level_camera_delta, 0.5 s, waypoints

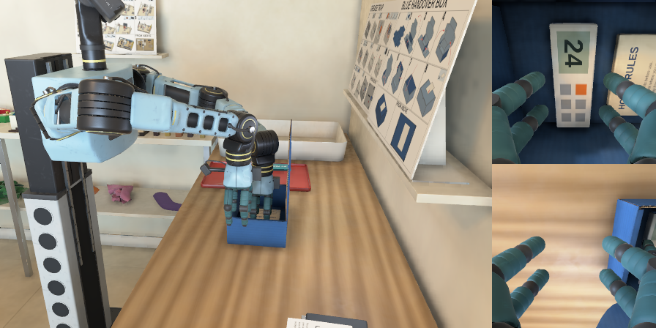R -15 455 877, 1 100 0, 12 0 99, 52, tips 19 -34 131, 19 34 131, -19 34 131, -19 -34 131. L 48 543 1030, 0 100 0, 14 0 99, 53, tips 18 35 131, 19 -35 131, -19 -34 131, -19 34 131. Base. Camera 592, 0 35 94, 100 -1 0

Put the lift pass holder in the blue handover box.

R500500500500500500501t500500500i500500500m500501500r500500500 L496424597499498501501t500499500i500499500m500499500r500500500 B500500500
